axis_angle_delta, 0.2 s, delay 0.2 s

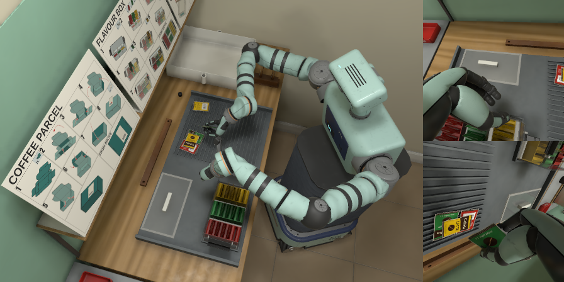R 584 -199 145, 64 -59 -48, 37 79 -48, 0, tips 13 31 105, 21 40 105, 4 43 106. L 622 39 230, -35 -46 -82, -86 -18 47, 22, tips 13 -22 105, 18 -57 105, 3 -56 105. Base. Camera 781 581 1343, -14 -50 -85, -97 23 2

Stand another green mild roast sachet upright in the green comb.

right position: 0.2 6.3 4.0; rotation: -0.76 -0.59 0.27 31.3; thumb: 0.3 1.8 -0.7; index: -0.4 -0.9 -0.4; middle: 0.0 -0.6 -0.3
left position: -1.6 -6.4 2.0; rotation: -0.25 0.56 0.79 27.4; gripper: 2.2; thumb: 0.0 0.0 0.0; index: 0.0 0.0 0.0
base: 0.0 0.0 0.0
